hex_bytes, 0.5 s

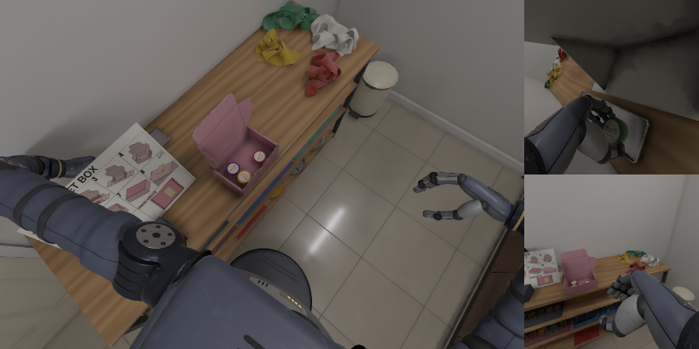R 348 550 141, -68 73 -2, -21 -17 96, 40, tips 15 19 124, 21 74 125, 4 75 126, -12 75 122, -27 77 110. L -637 827 314, -15 98 14, -95 -11 -28, 47, tips 15 -17 124, 22 -78 125, 4 -79 125, -12 -72 121, -27 -75 109. Base. Camera 1749, -4 93 36, 100 4 0

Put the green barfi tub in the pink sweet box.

8008008008008008009378008008008008008008008008008008008008008008005416093B47E271A849AAF800800800800800800800800800800800800800800800800800800
